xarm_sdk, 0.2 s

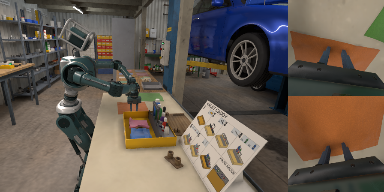R 467 -118 13, 0 0 -100, 100 0 0, 36. L 463 84 13, 0 0 -100, 100 1 0, 36. Base. Camera 306 -1448 588, 17 93 -31, 99 -16 4
right.set_servo_cartesian([466.7, -117.9, 13.4, 179.8, 0.2, 90.0])
right.set_gripper_position(278)
left.set_servo_cartesian([463.0, 83.9, 13.4, -179.9, 0.2, 90.8])
left.set_gripper_position(277)
base.move(0.0, 0.0, 0.0)

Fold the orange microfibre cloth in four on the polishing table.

right.set_servo_cartesian([466.8, -118.0, 10.4, 180.2, 0.1, 90.0])
right.set_gripper_position(255)
left.set_servo_cartesian([463.1, 83.9, 9.4, -179.4, 0.1, 90.3])
left.set_gripper_position(254)
base.move(0.0, 0.2, 0.0)
